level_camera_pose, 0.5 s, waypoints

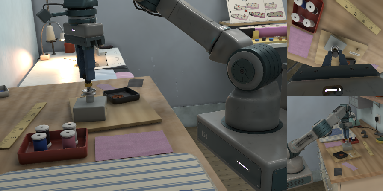R -145 191 815, 0 100 1, -61 -1 79, 22. Camera 310, -1 30 96, 100 5 0
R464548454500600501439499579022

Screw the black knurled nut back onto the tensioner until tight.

R464548454500600501533499594015
